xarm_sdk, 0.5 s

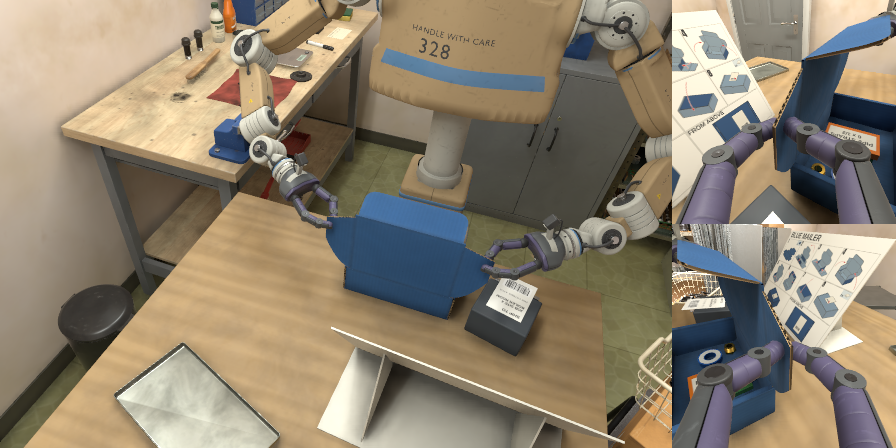R 423 -179 188, 50 84 -21, 86 -51 0, 0, tips 0 -8 146, 0 9 147. L 426 154 186, 48 -85 -22, -87 -49 0, 0, tips 0 7 145, 0 -8 147. Base. Camera 1150 59 887, -70 -22 -68, -33 94 4
right.set_servo_cartesian([423.2, -178.7, 187.5, 178.7, -77.8, 60.8])
right.set_gripper_position(3)
right.move_thumb(0.0, -7.7, 145.7)
right.move_index(0.0, 9.3, 147.2)
left.set_servo_cartesian([426.0, 153.7, 186.4, -179.3, -77.5, -61.6])
left.set_gripper_position(0)
left.move_thumb(0.0, 6.9, 145.2)
left.move_index(0.0, -8.2, 146.6)
base.move(0.0, 0.0, 0.0)

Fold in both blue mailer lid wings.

right.set_servo_cartesian([370.3, -146.3, 178.2, 180.3, -77.6, 36.3])
right.set_gripper_position(0)
right.move_thumb(0.0, 5.5, 138.8)
right.move_index(0.0, -16.8, 132.8)
left.set_servo_cartesian([372.6, 120.8, 176.7, -179.9, -77.4, -38.0])
left.move_thumb(0.0, -6.8, 138.5)
left.move_index(0.0, 15.9, 132.8)
